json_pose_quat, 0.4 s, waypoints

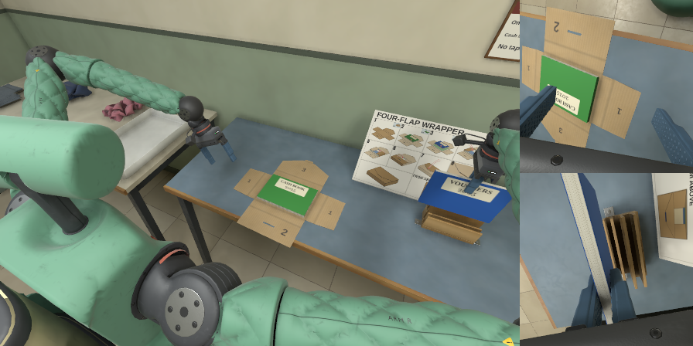R 707 -744 235, -3 0 -100, 100 -3 -3, 11. L 545 29 199, -2 -47 -88, 5 88 -47, 110. Base. Camera -29 -444 830, 63 35 -70, 45 -89 -4
{"right": {"position": [0.707, -0.744, 0.235], "rotation": [0.010, -0.718, -0.696, 0.009], "gripper": 0.011}, "left": {"position": [0.545, 0.029, 0.199], "rotation": [0.006, -0.026, -0.970, 0.241], "gripper": 0.110}, "base": [0.000, 0.000, 0.000]}

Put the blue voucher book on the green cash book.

{"right": {"position": [0.675, -0.584, 0.237], "rotation": [0.075, -0.714, -0.693, 0.072], "gripper": 0.000}, "left": {"position": [0.546, 0.029, 0.199]}}
